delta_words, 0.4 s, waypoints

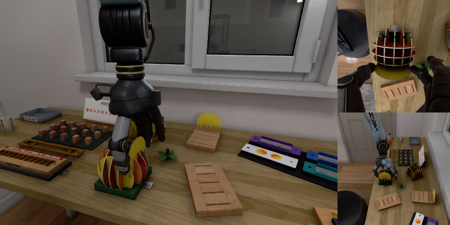R -77 243 400, 2 100 -1, 31 1 95, 92, tips 0 -61 176, 30 95 176, 0 55 178, -30 95 176. Camera 344, 0 34 94, 100 0 0

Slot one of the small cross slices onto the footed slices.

R down 9 tipaway 0 close 15t500524498i500500500m500465494r500500500
